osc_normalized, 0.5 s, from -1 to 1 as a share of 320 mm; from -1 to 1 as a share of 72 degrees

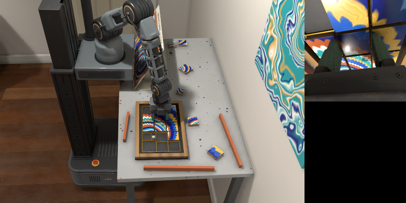R 314 -302 860, 0 0 -100, 100 3 0, 56. Base. Camera 262 -1329 2007, 1 70 -71, 100 0 1

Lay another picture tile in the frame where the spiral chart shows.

[0.038, 0.083, 0.077, 0.001, 0.006, 0.056, 0.35, 0.000, 0.000, 0.000]
